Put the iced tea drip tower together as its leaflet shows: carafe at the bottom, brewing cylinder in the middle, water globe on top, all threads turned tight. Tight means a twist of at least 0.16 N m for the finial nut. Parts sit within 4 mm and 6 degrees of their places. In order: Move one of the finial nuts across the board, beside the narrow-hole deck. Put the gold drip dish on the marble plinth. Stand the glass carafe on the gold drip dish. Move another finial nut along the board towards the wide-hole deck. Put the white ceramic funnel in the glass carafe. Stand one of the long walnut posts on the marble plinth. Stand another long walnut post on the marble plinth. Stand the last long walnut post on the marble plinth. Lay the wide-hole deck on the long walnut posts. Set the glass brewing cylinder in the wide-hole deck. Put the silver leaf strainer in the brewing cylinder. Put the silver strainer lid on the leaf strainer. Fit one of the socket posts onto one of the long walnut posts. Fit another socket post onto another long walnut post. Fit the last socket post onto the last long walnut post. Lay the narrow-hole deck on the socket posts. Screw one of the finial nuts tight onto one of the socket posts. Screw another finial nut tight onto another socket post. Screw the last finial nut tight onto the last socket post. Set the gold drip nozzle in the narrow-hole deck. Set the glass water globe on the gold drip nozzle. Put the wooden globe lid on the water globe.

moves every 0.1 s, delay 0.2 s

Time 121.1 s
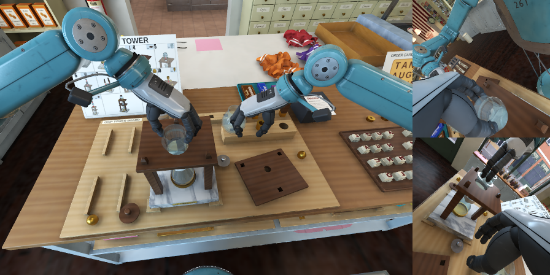C551 R530595330500600500401500516035t515522624i524572626m507572626e611558287 L483579315498600502401498516044t516484624i524425625m506425625e402551287

L500504500
L500505500
L500505500
L500505500
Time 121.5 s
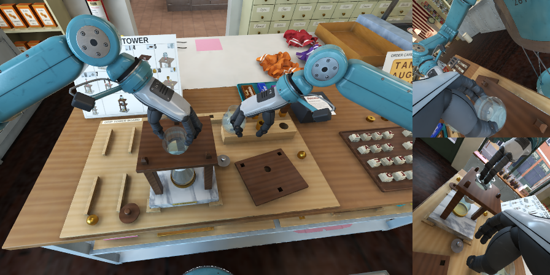C551 R530595330500600500401500516035t515522624i524572626m507572626e611558287 L483581315498600502401498516044t516484624i524425625m506425625e402552287

L500504500
L500502500
L500502500
L500502500
